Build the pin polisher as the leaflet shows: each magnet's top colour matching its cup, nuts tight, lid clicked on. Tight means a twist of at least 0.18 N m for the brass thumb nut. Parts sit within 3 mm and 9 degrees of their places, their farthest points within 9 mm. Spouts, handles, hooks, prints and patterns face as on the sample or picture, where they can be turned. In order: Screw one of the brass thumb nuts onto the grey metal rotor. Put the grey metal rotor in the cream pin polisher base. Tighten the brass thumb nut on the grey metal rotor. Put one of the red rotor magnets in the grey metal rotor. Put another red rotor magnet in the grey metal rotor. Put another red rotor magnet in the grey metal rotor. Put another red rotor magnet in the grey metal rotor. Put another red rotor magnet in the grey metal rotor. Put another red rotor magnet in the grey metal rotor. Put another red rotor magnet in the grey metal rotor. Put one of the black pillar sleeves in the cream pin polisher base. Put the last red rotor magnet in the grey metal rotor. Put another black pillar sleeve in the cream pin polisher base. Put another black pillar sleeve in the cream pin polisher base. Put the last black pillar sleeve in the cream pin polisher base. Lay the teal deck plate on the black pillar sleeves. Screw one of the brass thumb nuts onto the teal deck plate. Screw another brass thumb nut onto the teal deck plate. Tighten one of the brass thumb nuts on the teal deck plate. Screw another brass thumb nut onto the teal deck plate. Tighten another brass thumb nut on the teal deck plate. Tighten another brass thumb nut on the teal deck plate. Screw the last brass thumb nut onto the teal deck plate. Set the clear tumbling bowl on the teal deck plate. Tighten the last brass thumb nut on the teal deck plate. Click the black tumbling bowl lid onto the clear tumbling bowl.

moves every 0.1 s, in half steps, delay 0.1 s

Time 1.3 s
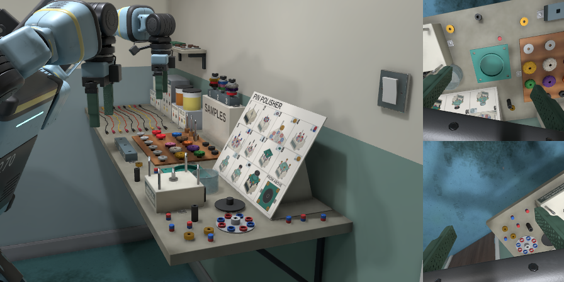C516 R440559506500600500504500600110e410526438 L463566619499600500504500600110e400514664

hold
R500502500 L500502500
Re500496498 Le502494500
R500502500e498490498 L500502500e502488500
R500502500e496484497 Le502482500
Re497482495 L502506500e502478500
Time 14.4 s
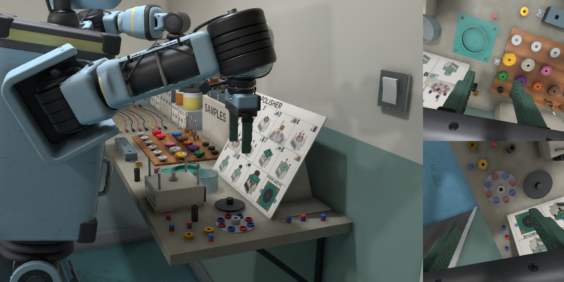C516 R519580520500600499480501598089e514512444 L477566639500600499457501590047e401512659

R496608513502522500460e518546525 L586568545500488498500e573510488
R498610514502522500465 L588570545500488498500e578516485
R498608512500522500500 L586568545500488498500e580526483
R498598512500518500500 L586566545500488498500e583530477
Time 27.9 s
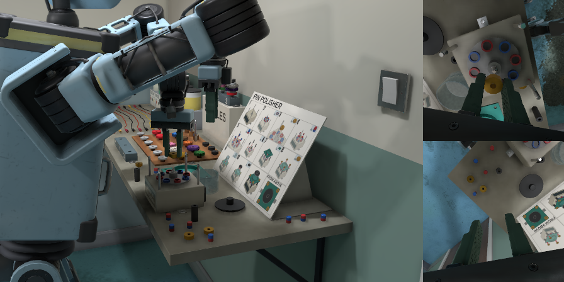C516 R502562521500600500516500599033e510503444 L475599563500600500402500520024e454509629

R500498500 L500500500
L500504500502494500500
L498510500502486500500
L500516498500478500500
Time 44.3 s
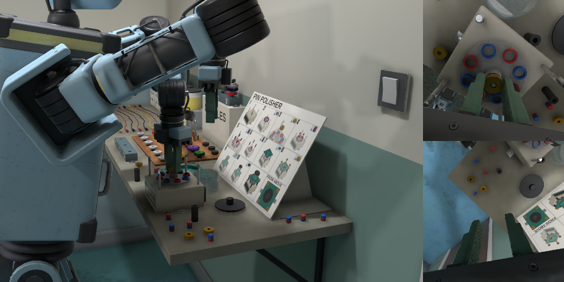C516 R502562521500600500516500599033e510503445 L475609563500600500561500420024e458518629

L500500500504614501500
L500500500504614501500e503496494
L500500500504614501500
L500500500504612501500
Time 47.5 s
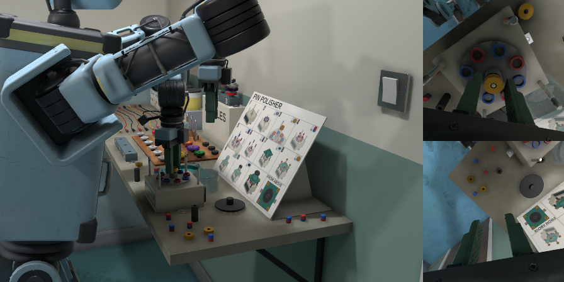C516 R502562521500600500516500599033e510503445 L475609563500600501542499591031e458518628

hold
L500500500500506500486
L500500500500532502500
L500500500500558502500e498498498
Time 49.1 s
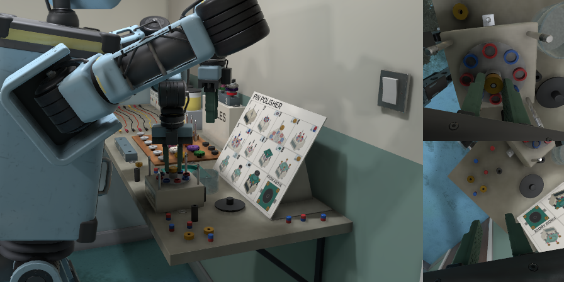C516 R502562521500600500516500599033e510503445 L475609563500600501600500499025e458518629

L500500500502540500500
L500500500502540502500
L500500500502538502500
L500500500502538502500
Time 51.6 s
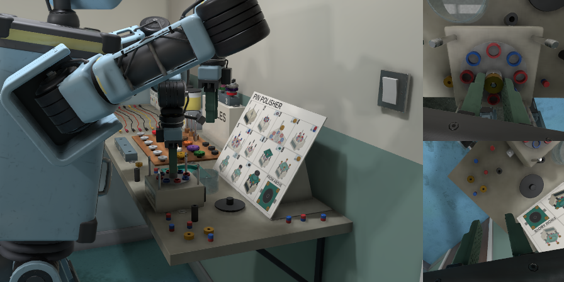C516 R502562521500600500516500599033e510503445 L475610563500600501513501401025e458519629

L500500500500520500500
L500500500500516500500
hold
hold
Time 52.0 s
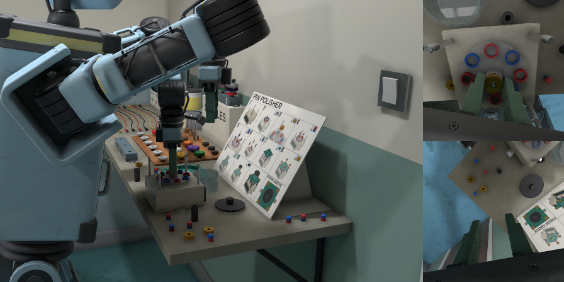C516 R502562521500600500516500599033e510503445 L475610563500600501505501400025e458519629

R494520499500488500497 L500500500500504500510
R488546500500474500500 L500498500
R480576501500456500500
R472600499500440500500e524550514 L500496500
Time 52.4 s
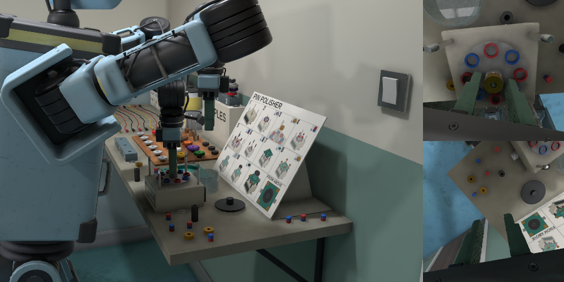C516 R500569521500600500503500600030e511506445 L475609563500600501504501400035e458519629

R466614498500432500500e525556518 L500480500
R466618498502430500500e522560524 L499458504
R466618498502430500500e520564528 L494436525500496502500
R466618498500432500500e519566534 L484426550499490504500
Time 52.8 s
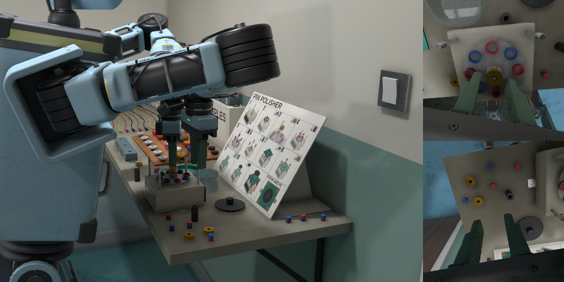C516 R493594521500600500453500588030e517518449 L475603564500600501504501400035e456516630

R472616499500442500500e515568533 L474440581499486508500
R478608500500458500500e511566530 L466466604498482510495
R490582500500478498500e507550521 L465498614498482510500
R496554499 L464524616499482508500
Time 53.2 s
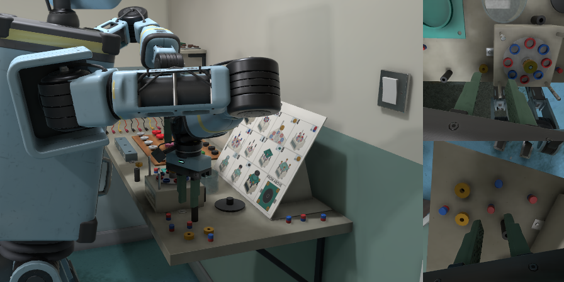C516 R488618521500600499423500564030e520533457 L469592582495600499515500401030e439511644

R500526500 L465546610499484508500e407542559
R500506500502500500500 L468558604499484508500e415550549
L471562603499484508500e416566543
L471564601499486508500e415576536
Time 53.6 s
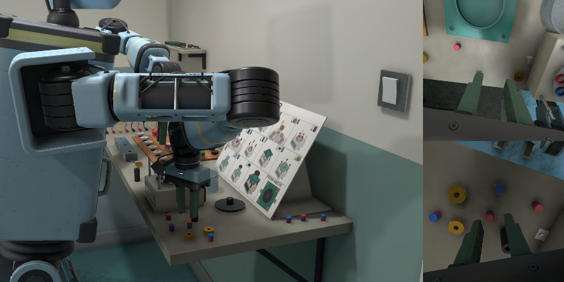C516 R488623521500600500422500563030e520537458 L462602606489599496528499404030e418520658

L475570587499488504500e431564523
L479578567499490504500e460546512
L488568536e487538504
L500548512502498500500e500530502
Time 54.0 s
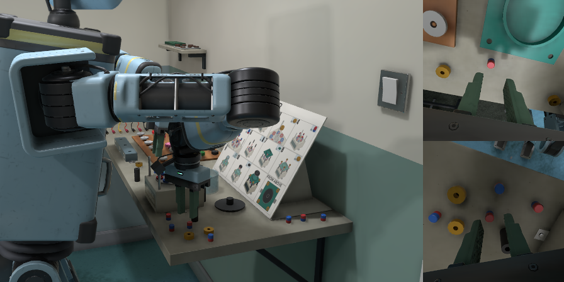C516 R488623521500600500422500563030e520538458 L456618623485599493536499407030e404534664

L502526500
hold
hold
L500500500
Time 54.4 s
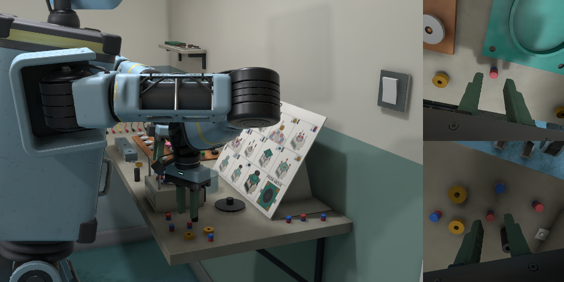C516 R488623521500600500423500563030e520537458 L456623623485599494536500407030e404538664

hold
R502508498 L498508500
R507522495 L496524497
R507530495 L495534495
R505528497 L496532497
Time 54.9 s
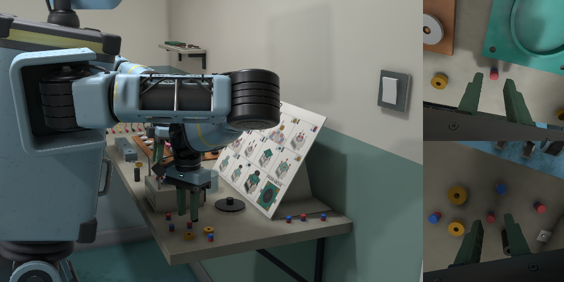C516 R488625520500600500422500563030e520539457 L456625623485599494536500407030e404539664

R500520498 L496522499
L498510500
R500502500
hold
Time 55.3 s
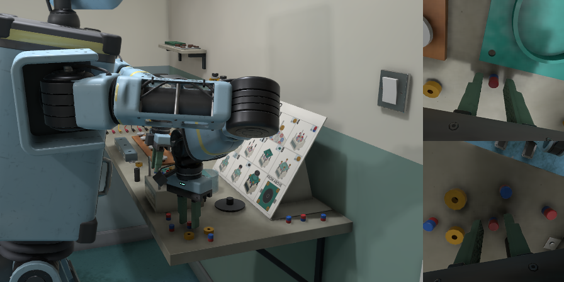C516 R489629520500600500423500563030e520542457 L455630623485599494536500407030e405541663

R500500500498500500480 L500500500500500500480
hold
R500500502500500500500
R500500500
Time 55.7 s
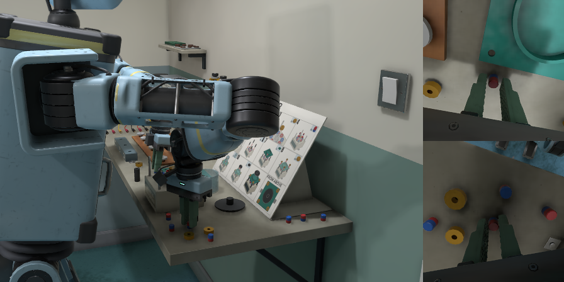C516 R489629520501600500422501563013e520542458 L455630623485599494536500407013e405541663

hold
hold
hold
hold
R502482500 L504482501
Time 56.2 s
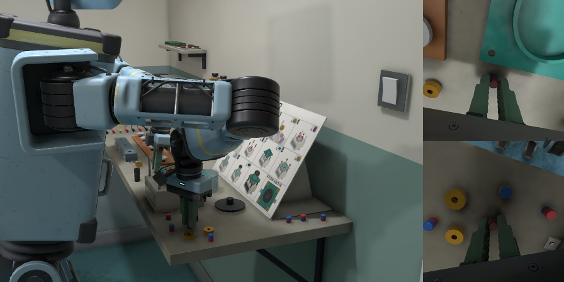C516 R489629520500600500423500563013e520542458 L455630623485599494536500407013e405541663

R502462500 L506462501
R500434502 L504442503
R496418510500504502500e496444497 L502432500
R489422543500518500500 L500440500
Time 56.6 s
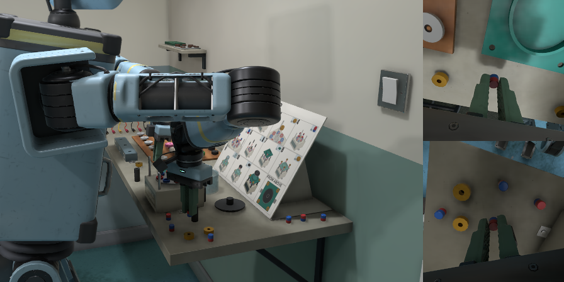C516 R489619520500600500423500563013e520537456 L456621623486599494536500407013e403539664

R477438575500534500500 L500460500
R470454594500542502500 L500482502
R471460599500544502500e489482600
R472466593500540500500e482482594
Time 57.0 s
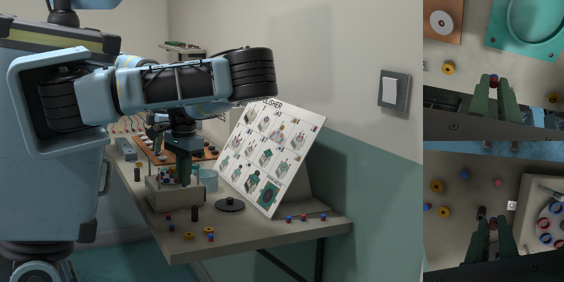C516 R484606537500600500441500581013e520529469 L456613623485599494536500407013e401536664

R474472583500536500500e480488582
R480488560502526500500
R488506535502518500500
R497508516
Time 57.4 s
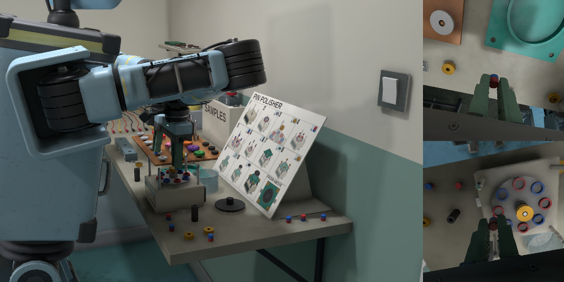C516 R479602552500600500462500593013e516526487 L456614623485599494536500407013e401536664

hold
hold
hold
R500514500
R500526500498500498500
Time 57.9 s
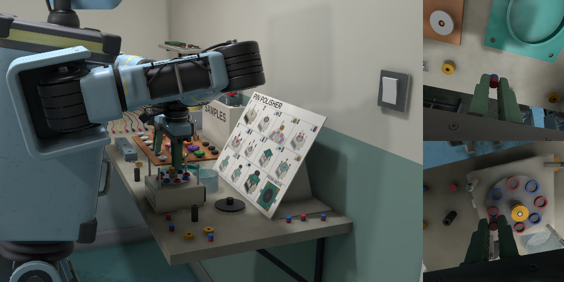C516 R479602553500600500464500593013e516527488 L456613623485599494536500407013e401536664

R500528500
R500524500
R500520498
R500514500
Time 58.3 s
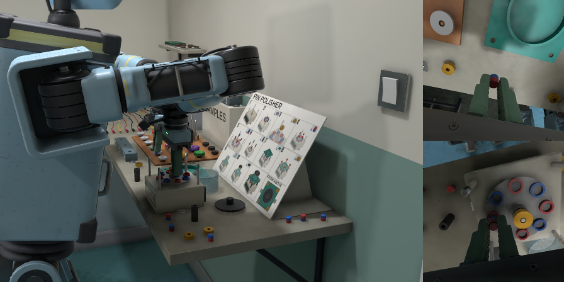C516 R479608553501600499464501593013e516530490 L456613623485599494536500407013e401536664

R500512500
R500512500
R500508500
hold
